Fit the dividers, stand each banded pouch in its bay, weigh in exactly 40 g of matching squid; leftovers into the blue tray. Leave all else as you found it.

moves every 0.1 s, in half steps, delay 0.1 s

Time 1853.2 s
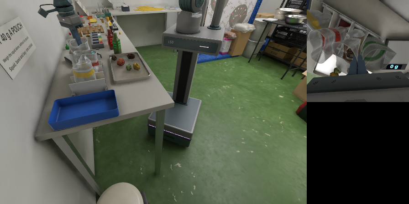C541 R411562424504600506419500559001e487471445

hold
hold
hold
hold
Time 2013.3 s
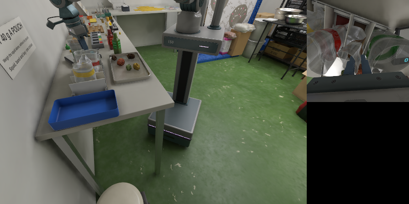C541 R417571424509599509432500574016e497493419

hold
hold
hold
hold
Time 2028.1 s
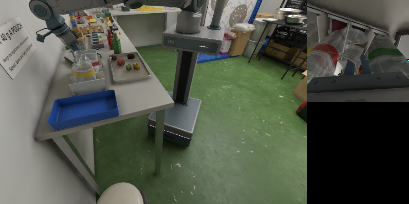C541 R410576421523595521432500574016e481510430

hold
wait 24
R508494503495500504500
R514488507490500511500
R521482508487500515500
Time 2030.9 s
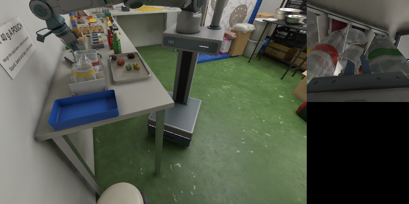C541 R410576421523595521432500574016e482509428

R522484510489500514500
R520486511488500512500e546454471
R517486510490500511500e542462477
R511488506492500508500
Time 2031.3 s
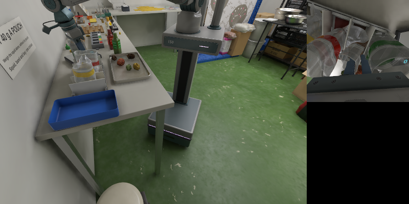C541 R415573423513599511432500574016e493497421

hold
hold
R500502500
hold
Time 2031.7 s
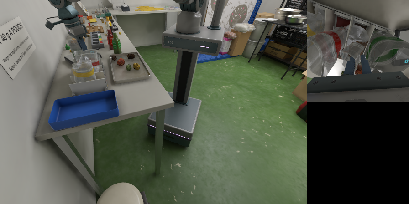C541 R416571424509599508432500574016e496494419

hold
hold
hold
hold
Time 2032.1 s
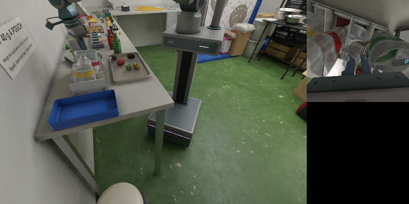C541 R416572424509599508432500574016e496494419

hold
hold
hold
hold
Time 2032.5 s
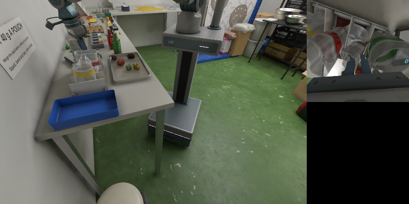C541 R416572424509599508432500574016e496494419

hold
hold
hold
hold
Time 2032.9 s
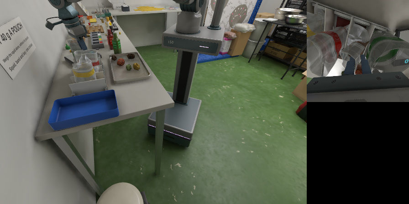C541 R416572424509599508432500574016e496494419

hold
hold
hold
hold
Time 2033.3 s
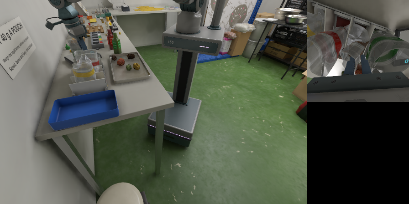C541 R416572424509599508432500574016e496494419

hold
hold
hold
hold
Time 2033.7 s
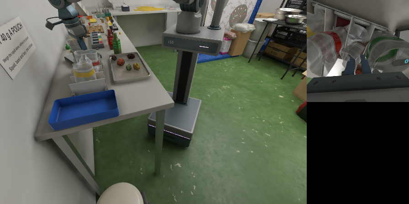C541 R416572424509599508432500574016e496494419

hold
hold
hold
hold
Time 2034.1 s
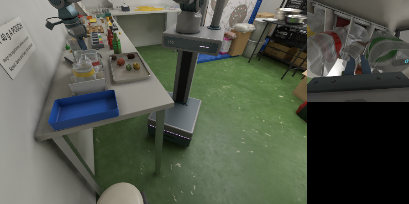C541 R416572424509599508432500574016e496494419

hold
hold
hold
hold
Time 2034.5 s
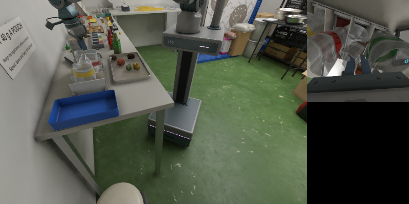C541 R416572424509599508432500574016e496494419

hold
hold
hold
hold
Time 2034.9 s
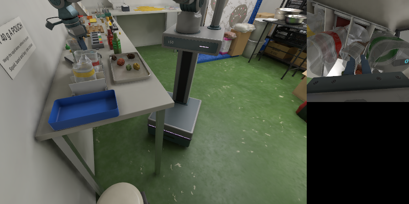C541 R416572424509599508432500574016e496494419

hold
hold
hold
hold
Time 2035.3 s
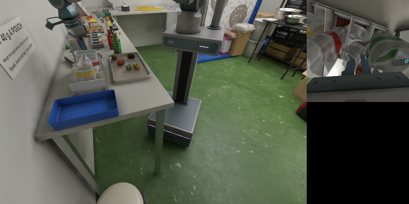C541 R416572424509599508432500574016e496494419

hold
hold
hold
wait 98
R502494499500492500500
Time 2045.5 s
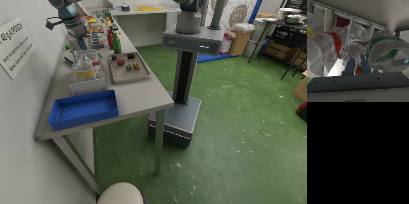C541 R416572424509599508432500574016e496494419

R502490499500484500503
R501488497500474500500
R498492496500466500506
R497494497502460499500
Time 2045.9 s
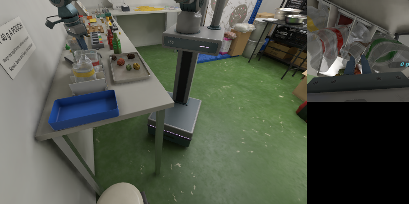C541 R416570423508599509423500564016e497493419

R497498497502460499505
R496500495500460500500
R496500495500462500507
R494500496502462499500
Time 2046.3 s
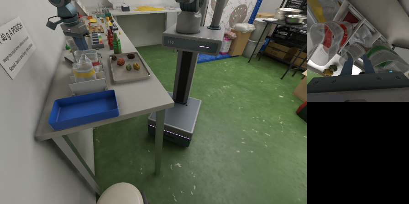C541 R415570423505599512408500540033e497491419

R490500498502460499509e502502499
R489500496500460500500e502500499
R489498496500462500512
R489498494500462500500
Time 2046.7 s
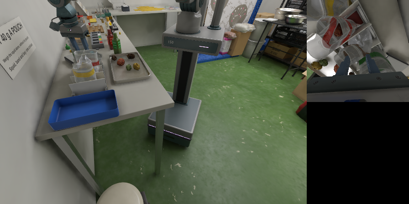C541 R414570422502599514401500513054e498491419

R486500493500460500514
R487502490502460499500
R486502489503462501514
R487502486501462502500
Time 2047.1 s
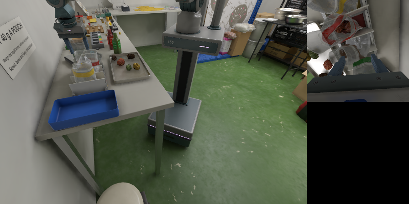C541 R411570420498599515401501485081e497490420

R487502486500464500510
R489502490500476500500
R491502493
R495500498
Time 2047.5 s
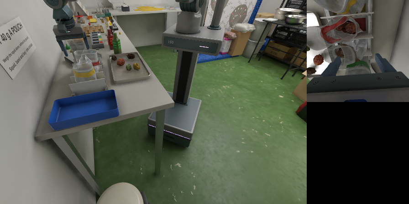C541 R409570418495599515406500465092e496491420

hold
R500500500
hold
hold
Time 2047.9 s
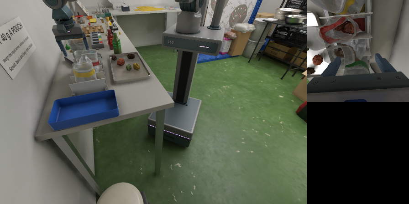C541 R408570418495599514406500465092e496491421

hold
hold
hold
hold
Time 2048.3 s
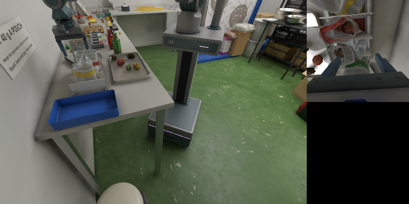C541 R408570417495599514406500465092e496491421

hold
hold
hold
hold
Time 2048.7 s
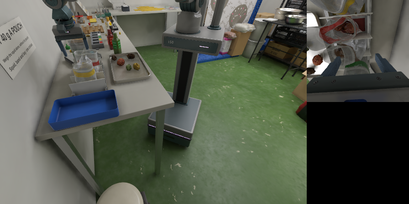C541 R408570417495599514406500465092e496491421

hold
hold
hold
hold
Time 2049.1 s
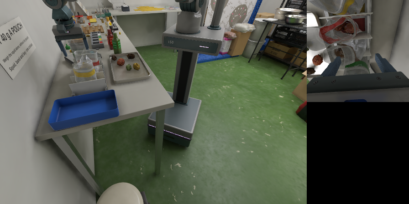C541 R408570417495599514406500465092e496491421

hold
hold
hold
hold
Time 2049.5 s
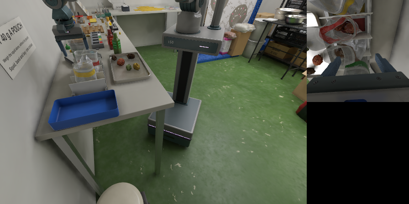C541 R408570417495599514406500465092e496491421

hold
hold
hold
hold
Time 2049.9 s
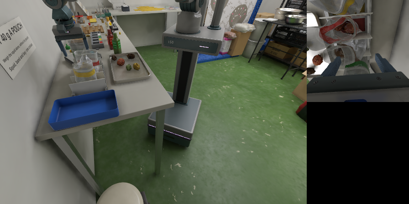C541 R408570417495599514406500465092e496491421

hold
hold
hold
hold
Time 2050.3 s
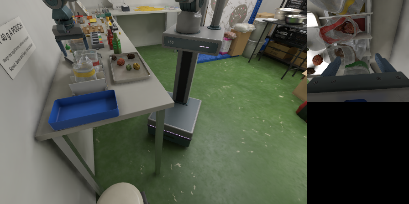C541 R408570417495599514406500465092e496491421

hold
hold
hold
hold
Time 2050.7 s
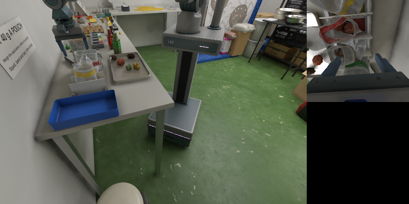C541 R408570417495599514406500465092e496491421

hold
hold
hold
hold
